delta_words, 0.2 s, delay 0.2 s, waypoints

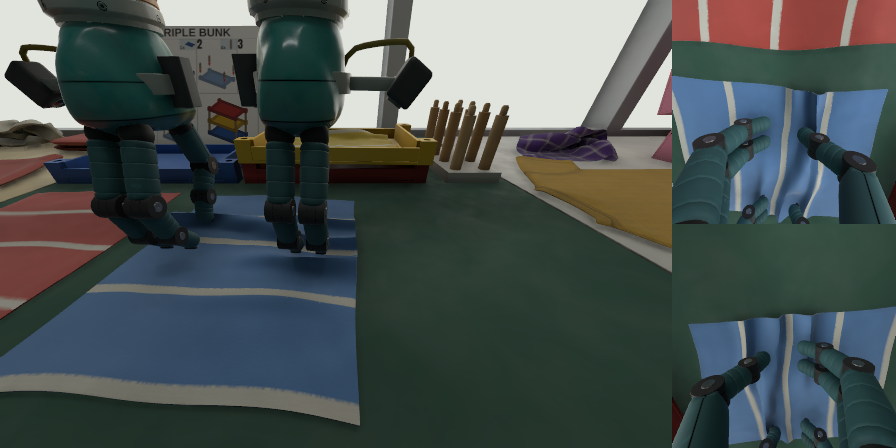R -23 115 184, 0 100 0, -9 0 -100, 29, tips 0 -24 146, 12 22 146, -12 22 147. L -146 116 192, 0 100 -1, 5 1 100, 29, tips 0 23 146, 12 -23 146, -12 -22 146. Base. Head 0 32. Camera 144, 0 53 85, 100 0 0

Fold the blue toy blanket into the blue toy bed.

R up 1 near 3 open 20t500490500i500510501m500511500 L up 2 near 2 tipnear 1 open 21t500511499i500490500m500489500 B500500500
